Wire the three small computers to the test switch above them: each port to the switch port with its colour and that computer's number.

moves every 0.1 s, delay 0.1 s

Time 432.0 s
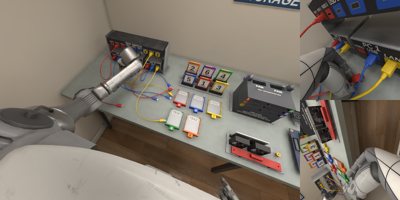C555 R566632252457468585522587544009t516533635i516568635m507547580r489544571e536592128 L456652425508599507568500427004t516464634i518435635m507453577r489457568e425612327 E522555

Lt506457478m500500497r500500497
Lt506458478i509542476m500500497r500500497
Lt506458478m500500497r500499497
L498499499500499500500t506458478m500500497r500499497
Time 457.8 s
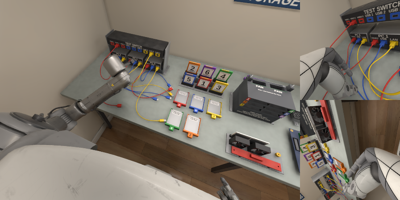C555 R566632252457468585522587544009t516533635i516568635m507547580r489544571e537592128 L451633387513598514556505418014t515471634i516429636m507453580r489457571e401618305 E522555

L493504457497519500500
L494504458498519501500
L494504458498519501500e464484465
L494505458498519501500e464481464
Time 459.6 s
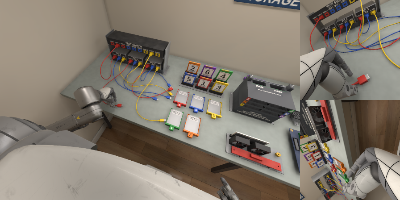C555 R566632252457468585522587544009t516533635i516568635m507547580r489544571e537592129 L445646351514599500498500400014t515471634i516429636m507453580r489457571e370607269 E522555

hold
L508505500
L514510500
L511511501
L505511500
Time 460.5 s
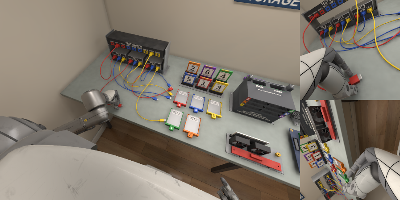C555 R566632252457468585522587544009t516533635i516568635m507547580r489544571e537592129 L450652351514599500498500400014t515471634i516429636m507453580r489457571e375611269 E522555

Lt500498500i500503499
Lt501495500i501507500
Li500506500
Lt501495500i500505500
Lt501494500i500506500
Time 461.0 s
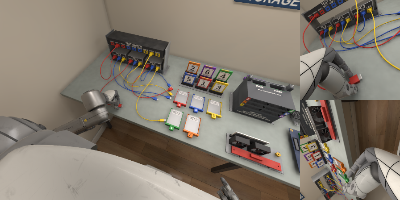C555 R566632252457468585522587544009t516533635i516568635m507547580r489544571e537592129 L449652351514599500498500400009t515469635i517434636m507453580r489457571e375611269 E522555

Lt501492498i501508498
Lt502477492i504522491m500500497r500499497
Lt504464484i507533482r500500497
Lt505460481i507535480m500500496r500500497
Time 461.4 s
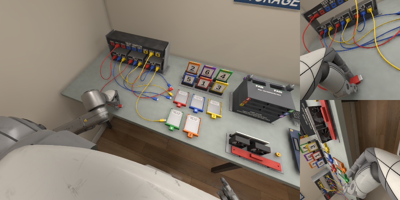C555 R566632252457468585522587544009t516533635i516568635m507547580r489544571e537592129 L450652351514599500498500400007t515468635i517437636m507453579r489457571e375611269 E522555

Lt505460481i507535480m500500497r500500497
Lt505461482m500500497r500500497
Lt505461482i507536480m500500497r500500497
Lt505462482m500500497r500499497
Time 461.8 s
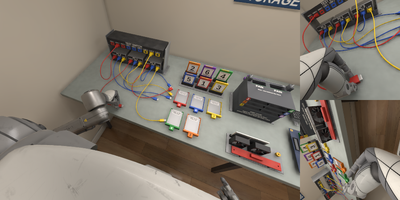C555 R566632252457468585522587544009t516533635i516568635m507547580r489544571e537592129 L450652351514599500498500400005t516466634i518437635m507453575r489456566e375611269 E522555

Lt505461482m500500497r500499497
R501496500e500496500 L500497500t505461482m500500497r500499497e500496499
R501489500e500489500 L500490500t505461482m500500497r500499497e500489499
R500482500e500482500 L500482500t504468487i506530486m500500497e500482500
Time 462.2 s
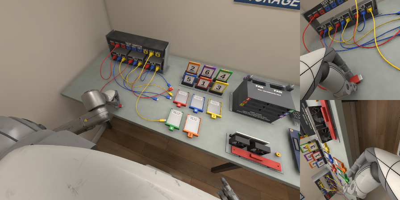C555 R566632252457468585522587544009t516533635i516568635m507547580r489544571e537592129 L449652351514599500498500400005t516466634i517437635m507453571r489455563e375611269 E522555

R500477500e500478499 L501476500t502476492i504523491m500500497r500499498e499479501
R501474500e500477498 L501473500t502481494i503518493m500499498r500499499e499478502
R501477499e500478499 L501476500t501481494r499499499e499479501
R500480499e500480500 L500480500t502481494e500480500
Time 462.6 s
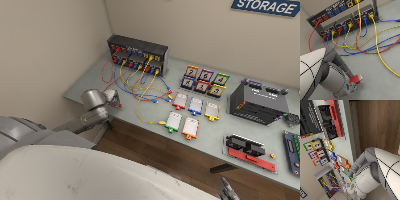C555 R566630252457468585522587544009t516533635i516568635m507547580r489544571e537591128 L450650351514599500498500400006t516466634i517436636m507452568r489454560e374611269 E522555

R500482500e500481500 L500481500t502481494m500499500e500481499
R501481500e500481501 L501480500t502481494i503518493e500480499
R501479500e500480501 L501479500t502481494e500479500
R501479500e500480500 L501479500t502481494e500479500
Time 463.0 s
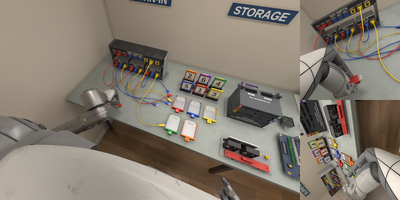C555 R566631252457468585522587544009t516533635i516568635m507547580r489544571e537591128 L450650351514599500498500400007t516467634i517437636m507451567r488453559e374611269 E522555

R501482500e500481501 L500481499t502481494e500480499
R500487500e500484502 L500487499t502481494e501482497
R500494500 L501494500t501481494e501491498
Lt501481494e501498499
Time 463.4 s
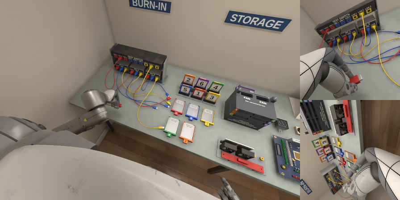C555 R566632252457468585522587544009t516533635i516568635m507547580r489544571e537592128 L449652351514599500498500400007t516467634i517436636m507451567r488453559e374611269 E522555

Lt501481494
Lt501481494
Lt501481494
L500499500500499500500t501481494
L494496506500497500500t501481494
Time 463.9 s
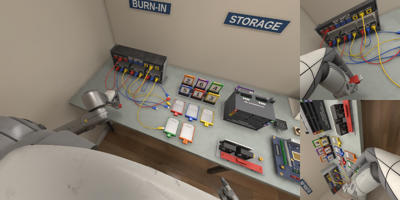C555 R566632252457468585522587544009t516533635i516568635m507547580r489544571e537592129 L449652351514599500498500400007t516467634i517436636m507451567r488453559e375612269 E522555

L488493513500495500500t501481494
L481491521501491500500t501481494
L476489526501487500500t501481494
L472487530501485501500t502479493i504520492r501500501e500498515
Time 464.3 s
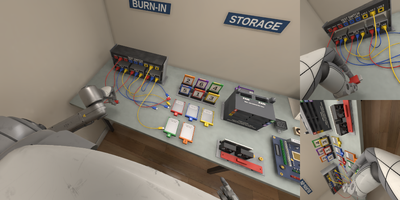C555 R566632252457468585522587544009t516533635i516568635m507547580r489544571e537592129 L443649358514599502509501400007t516467634i517436636m507451567r488453559e374611270 E522555

L470486532501484501500t502475491i504524490e501497518
L470486534501483501500t503471489i505527488e504499519
L472486535501483501500t504468487i501531485e507500522
L475487537501483501500t504465485i498533482
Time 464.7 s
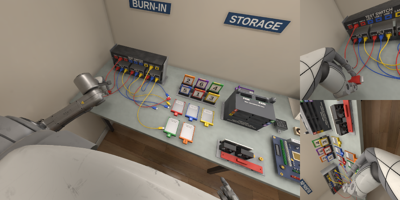C555 R566632252457469585522587544009t516533635i516568635m507547580r489544571e537592129 L430644373513599506533501406006t516466634i522437636m507451567r489453560e375610277 E522555

L477489538501483502500t506461482i506537479
L482491537501482502500t505461482
L487492536501482501500t505461482
L491494536500482501500t505462482
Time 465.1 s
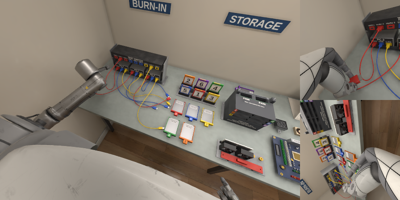C555 R566632252457469585522587544009t516533635i516568635m507547580r489544571e537592128 L420639389510599510557502418006t516466634i517437636m507451567r489453560e381611289 E522555

L493496536500481501500t505462482e525500538
L496497537501481501500t505462482e527498538
L498498538501482501500t505462482e530497538
L502500538500482501500t505462482e534495540
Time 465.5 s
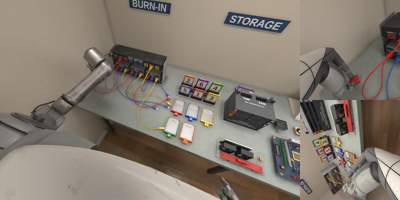C555 R566632252457469585522587544009t516533635i516568635m507547580r489544571e537592128 L416638406507599512577502437006t516466634i517437636m507451567r489453560e392611305 E522555

L504500539500482501500t505462482
L508501537501486501500t505462482
L510502535501490501500t505462482
L511504529501493501500t505462482
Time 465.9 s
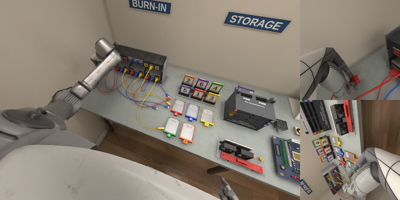C555 R566632252457469585522587543009t516533635i516568635m507547580r489544571e537592128 L418639423504599512590502457006t516466634i517437636m507451567r489453560e407608322 E522555

L511504524501494501500t505462482
L510503519501496500500t505462482
L509502514501498500500t505462482
L506501507501499501500t505462482
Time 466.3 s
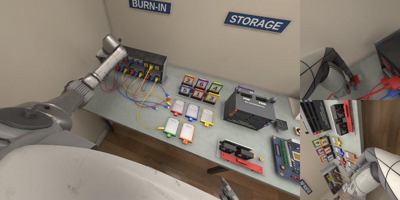C555 R566632252457469585522587543009t516533635i516568635m507547580r489544571e536592128 L422641433503599512593502464006t516466634i517437636m507451567r489453560e419603332 E522555

Lt504468486i506532484r500500499
Lt503476491i505524489m500500499r499499499
Lt502482494i503518493
L500499499t502481494
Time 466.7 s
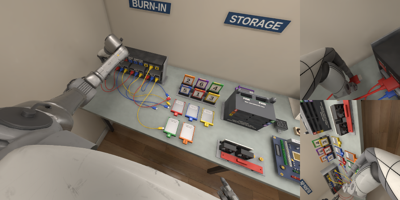C555 R566632252457469585522587544009t516533635i516568635m507547580r489544571e536592128 L423642434502599513594503465006t516466634i517437636m507451567r489453560e421602334 E522555

Lt502481494
L502499503t503475491i505525489m500500501r500501501
L505499510t503472490i505527488
L508498515t503471489
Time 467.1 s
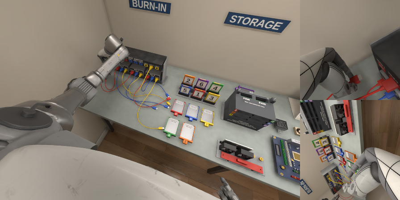C555 R566632252457469585522587544009t516533635i516568635m507547580r489544571e537592128 L423642436502599513594503465006t516466634i517437636m507451567r488453560e422602334 E522555

L509499516t504469488i506530486
L508499516t504463484i507535481
L508498516501500500500t506458480i509540477
L507498515t507454475i510544472
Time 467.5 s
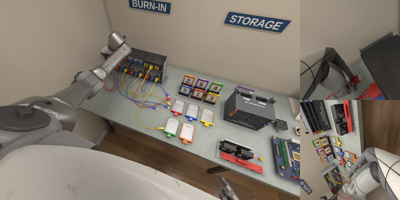C555 R566632252457469585522587544009t516533635i516568635m507547580r489544571e536592128 L426642444502599513594503465006t516466634i517437636m507451567r488454560e430596340 E522555

L505498510t508450470i511548466
L503498506t509447466i513552461
L502498504t507454473i512551465r500500499
L502499502t503468484i511552470m500499498r500499498
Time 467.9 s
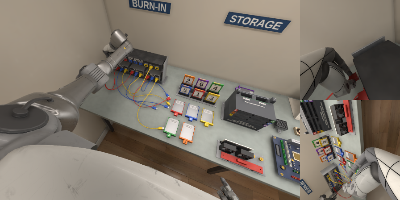C555 R566632252457468585522587544009t516533635i516568635m507547580r489544571e536592128 L428642448502599513594503465000t518456631i516427636m507451568r488454560e436591344 E522555

L502498503t500480491i510551475
L503499504t501478490i511552474m500500499
L505499505t502471485i512555469m500501501r500500501
L506499506t504462478i513555464
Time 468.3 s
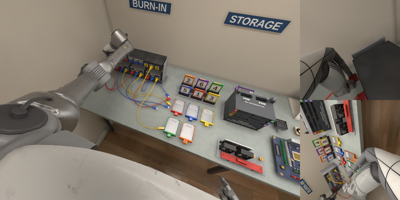C555 R566632252457468585522587544009t516533635i516568635m507547580r489544571e537592129 L429642450502599513594503465004t517461633i516431636m507451566r488453559e439590346 E522555

L506499506t506456473i514557460
L505500506t508452467i514557460
L504500505t507454469
L503499503t506459473i515562457
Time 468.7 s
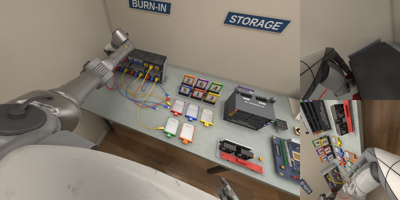C555 R566632252457469585522587544009t516533635i516568635m507547580r489544571e536592128 L430642451502599513594503465000t519452630i515424636m507451567r488453560e441587347 E522555

Lt503469480i516568455
Lt503471479i516570459
Lt503471479
Lt504471479
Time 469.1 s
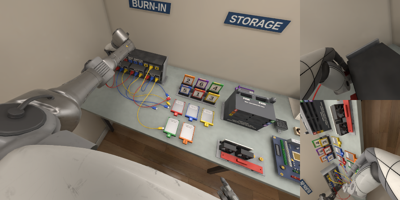C555 R566632252457469585522587544009t516533635i516568635m507547580r489544571e536592128 L430642452502599513594503465000t520444626i515418636m507451567r488453560e443586348 E522555

Lt503472480
Lt503473480
Lt503473480
Lt503472480
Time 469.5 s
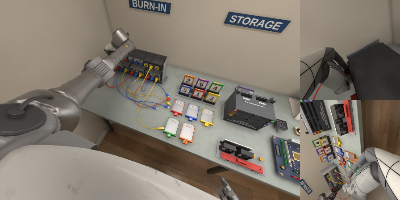C555 R566632252457469585522587544009t516533635i516568635m507547580r489544571e536592128 L430642452502599513594503465000t520443625i514417636m507451567r488453560e443586348 E522555

Lt503473481
Lt503473481
Lt503474481
Lt503473481
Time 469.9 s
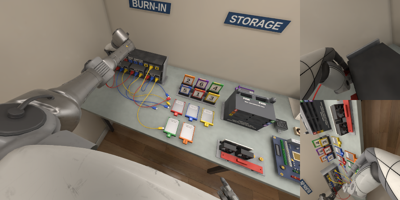C555 R566632252457468585522587544009t516533635i516568635m507547580r489544571e536592128 L430642452502599513594503465000t520443625i514417636m507451567r488453560e443586348 E522555

Lt503473481
Lt503474481
Lt503474481
Lt503474481
Lt503474481
Lt503474481
Lt503474481
Lt503474481
Lt503474481
Lt503474481
Lt503474481
Lt503474481
Lt503474481
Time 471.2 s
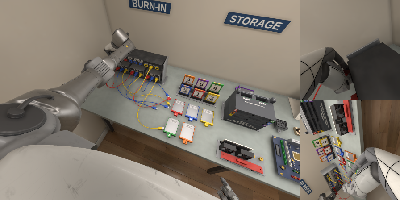C555 R566632252457468585522587544009t516533635i516568635m507547580r489544571e536592128 L430642452502599513594503465000t520442625i514417636m507451567r488453560e443586348 E522555

Lt503474481
Lt503474481
Lt503474481
Lt503474481
Lt503474481
Lt503474481
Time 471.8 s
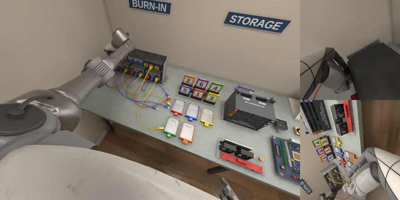C555 R566632252457469585522587544009t516533635i516568635m507547580r489544571e536592128 L430642452502599513594503465000t520443625i514417636m507451567r488453560e443586348 E522555

Lt503474481
Lt503474481
Lt503473481
Lt503473480
Lt503473480
Lt503473480
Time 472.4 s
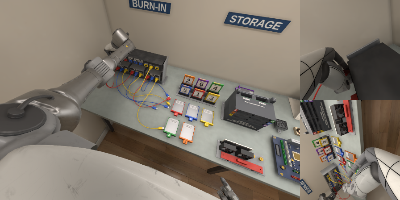C555 R566632252457468585522587544009t516533635i516568635m507547580r489544571e536592128 L430642452502599513594503465000t520442626i514417636m507451567r488453560e443586348 E522555

Lt503474480
Lt503474480
Lt503474481
Lt503474481
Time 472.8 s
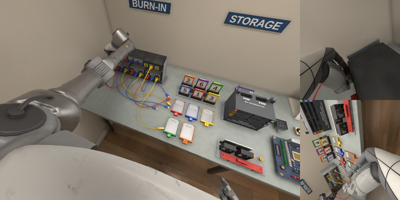C555 R566632252457468585522587544009t516533635i516568635m507547580r489544571e536592128 L430642452502599513594503465000t521442625i514416636m507451567r488453560e443586348 E522555

Lt502475481
Lt502475481
Lt502475482
Lt502475482
